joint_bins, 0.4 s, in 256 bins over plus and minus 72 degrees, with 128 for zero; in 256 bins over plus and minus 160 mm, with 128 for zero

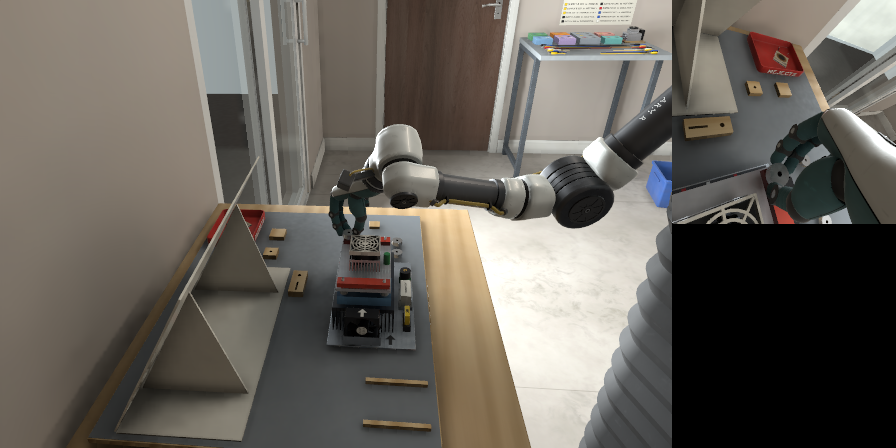R joints 28 13 76 -18 -83 56, 541 -418 953, 1 1 -100, 49 -87 0, 15, tips 14 32 124, 24 63 125, 6 61 124, -9 40 58, -21 39 52. Torso joints 453. Base. Camera 728 378 1466, -17 -84 -52, -98 21 -2

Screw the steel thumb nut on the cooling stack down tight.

135 125 115 118 119 150 1 128 128 128 128 127 128 128 128 128 127 128 127 128 129 127 128 128 128 128
